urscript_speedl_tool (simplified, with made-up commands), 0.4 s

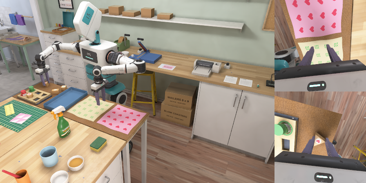R -893 924 1775, 0 100 0, 40 0 91, 45. L -290 861 1337, 0 100 0, -50 0 -87, 57. Base. Camera 1837, -1 50 86, 100 2 0

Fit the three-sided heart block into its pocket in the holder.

right: speedl(in_tool([0.000, 0.000, -0.047, 0.00, 0.00, -0.02]), a=5)
right: rq_move(185)
left: speedl(in_tool([0.000, 0.000, 0.000, 0.00, 0.00, 0.00]), a=5)
left: rq_move(141)
set_base([0.000, 0.000, 0.000])
